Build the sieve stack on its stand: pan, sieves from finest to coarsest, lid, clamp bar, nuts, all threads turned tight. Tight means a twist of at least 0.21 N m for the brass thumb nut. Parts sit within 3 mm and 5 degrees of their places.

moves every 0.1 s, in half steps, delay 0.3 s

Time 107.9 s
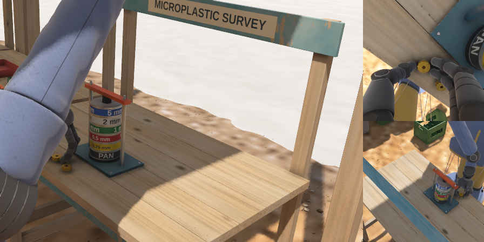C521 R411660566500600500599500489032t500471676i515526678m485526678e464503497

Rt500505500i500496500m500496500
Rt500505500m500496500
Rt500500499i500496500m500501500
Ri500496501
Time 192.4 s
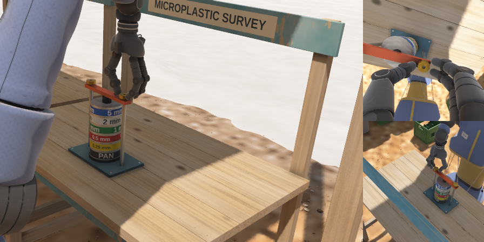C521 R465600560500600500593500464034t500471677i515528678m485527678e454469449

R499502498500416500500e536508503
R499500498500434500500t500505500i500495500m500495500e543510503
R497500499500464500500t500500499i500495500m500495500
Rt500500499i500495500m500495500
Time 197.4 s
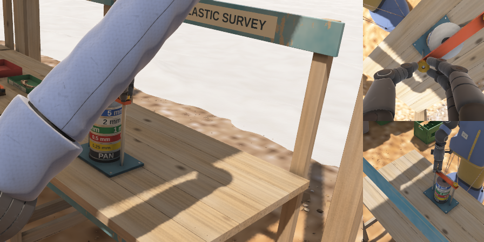C521 R465601560500600500497500600018t500476676i515516678m485518678e506498458

R503494501t500507498i500495498m500494498
Rt500499500i500501500m500501500
R501492502t500498500i500502500m500502500
R501494502t500497500i500503500m500503500
Rt500497500i500503500m500505500
Rt500492500i500512500m500510500
Rt500493500i500513499
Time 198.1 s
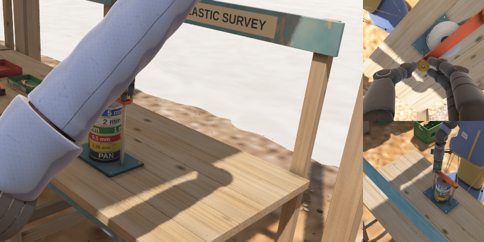C521 R465601560500600500499500600023t500473677i515519678m485520679e506498458

Rt500497500i500508500
Ri500504500m500505500
R497494499t500492500i500509500m500511500
R497488499t500483500i500518500m500519500e498494497
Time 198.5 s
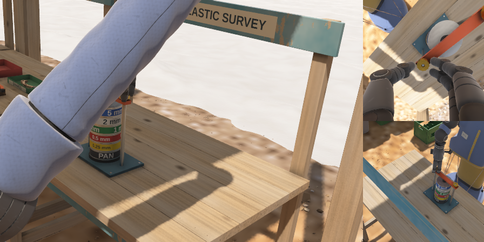C521 R466601560500600500499500600041t500466677i515530678m485529678e506498458

R497480499t500483500i500518500m500518500e489484491
R494472499e479476487
R496464501t500495500e471470481
R497458499e472472483
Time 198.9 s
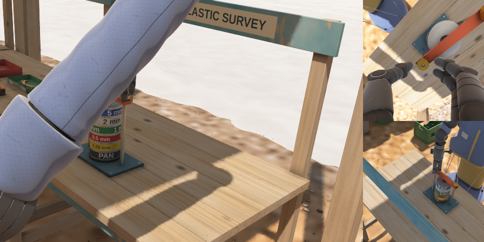C521 R466599560500600500499500600063t500456677i515542678m485542679e504496457

R497452499e478478486
R497452499e483482490
R496452501e483484492
R496454501e483486492
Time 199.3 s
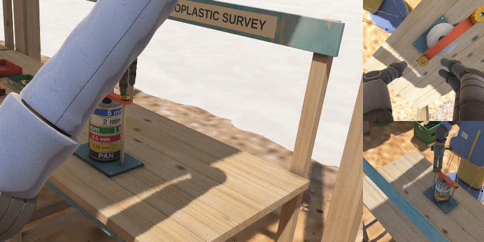C521 R465592560500600500499500600079t500448677i515550678m485550679e498489453

R497460499e484488494
R497468499e488492496
R497476499e492494498
R497486499
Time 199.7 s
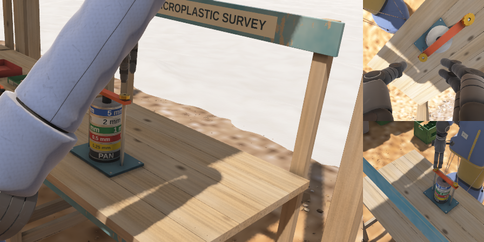C521 R465582560500600500499500600079t500448677i515550678m485550679e493485451

hold
hold
hold
hold
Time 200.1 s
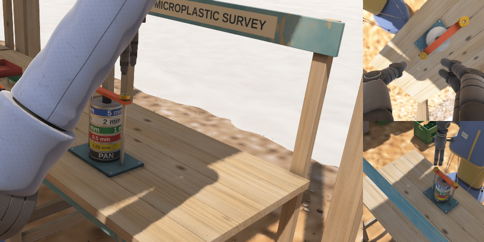C521 R466578560500600500499500600079t500448677i515550678m485550679e491484450

hold
hold
R496498501
hold
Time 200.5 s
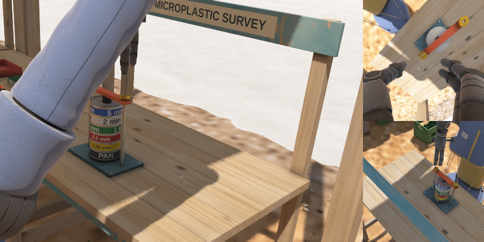C521 R466578560500600500499500600079t500448677i515550678m485550679e491484450

hold
hold
hold
hold
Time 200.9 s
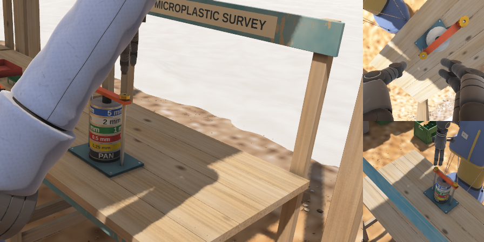C521 R465578560500600500499500600079t500448677i515550678m485550679e491484450

done
